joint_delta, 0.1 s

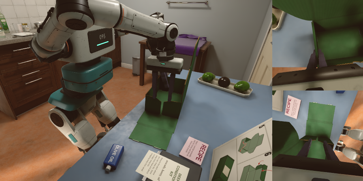R joints 121 20 -121 89 -60 73 -33, 490 -102 98, 3 0 -100, -100 2 -3, 53. L joints 106 37 -108 119 -104 74 -96, 462 128 40, 35 0 -94, -1 -100 0, 9. Torso joints 259. Base. Camera 610 -674 438, -34 81 -48, 92 39 1

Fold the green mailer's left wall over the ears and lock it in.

R488497496493500498491501 L479492485489481485501497 T498 B500500500
